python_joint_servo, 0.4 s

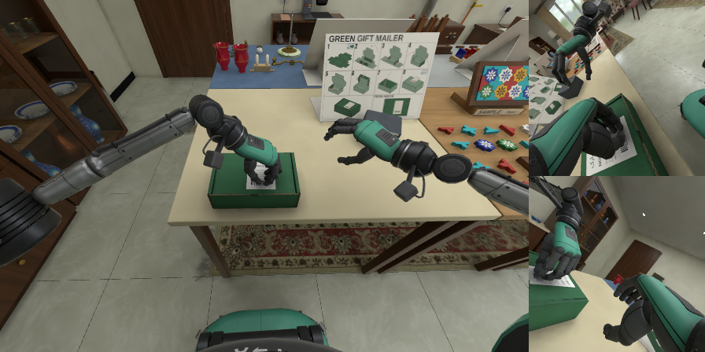R joints -2 77 -8 123 106 -7 -37, 501 -209 942, 50 40 -77, 61 47 64, 52, tips 15 13 124, 21 80 125, 4 80 125, -12 81 122, -27 83 109. L joints 67 32 -66 100 83 -69 -30, 451 -17 883, 0 1 -100, -2 100 1, 5, tips 16 -39 122, 21 -58 124, 4 -60 124, -13 -61 122, -27 -64 109. Torso joints 237. Base. Head -3 43. Camera 139 -5 1283, 63 -4 -77, -5 -100 1
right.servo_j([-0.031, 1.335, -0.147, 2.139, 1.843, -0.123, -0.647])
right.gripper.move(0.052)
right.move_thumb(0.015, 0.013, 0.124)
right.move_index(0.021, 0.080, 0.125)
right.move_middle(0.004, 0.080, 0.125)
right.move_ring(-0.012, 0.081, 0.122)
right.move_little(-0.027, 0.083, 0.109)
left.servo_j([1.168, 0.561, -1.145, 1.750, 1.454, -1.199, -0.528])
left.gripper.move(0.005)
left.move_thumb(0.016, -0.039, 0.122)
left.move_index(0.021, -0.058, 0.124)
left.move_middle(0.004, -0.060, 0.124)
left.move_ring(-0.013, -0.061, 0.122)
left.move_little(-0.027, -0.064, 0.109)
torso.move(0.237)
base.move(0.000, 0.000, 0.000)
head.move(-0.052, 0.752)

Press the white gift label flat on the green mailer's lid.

right.servo_j([-0.017, 1.336, -0.162, 2.137, 1.838, -0.122, -0.641])
right.move_middle(0.004, 0.081, 0.125)
left.servo_j([1.219, 0.510, -1.140, 1.626, 1.497, -1.224, -0.592])
left.gripper.move(0.010)
left.move_thumb(0.015, -0.033, 0.124)
left.move_index(0.021, -0.060, 0.125)
left.move_middle(0.004, -0.061, 0.125)
left.move_little(-0.028, -0.063, 0.109)
head.move(-0.049, 0.753)
